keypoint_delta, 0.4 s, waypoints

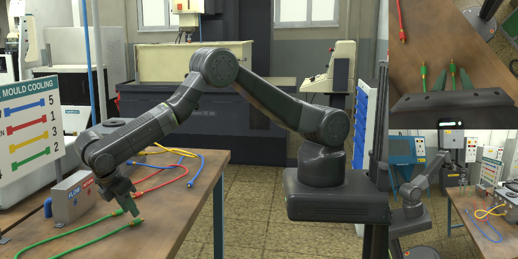R -189 473 1031, 32 90 31, 69 1 -72, 33. Base. Camera 527, -1 23 97, 100 3 0

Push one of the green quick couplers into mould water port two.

R505537511502498502502498502 B500500500
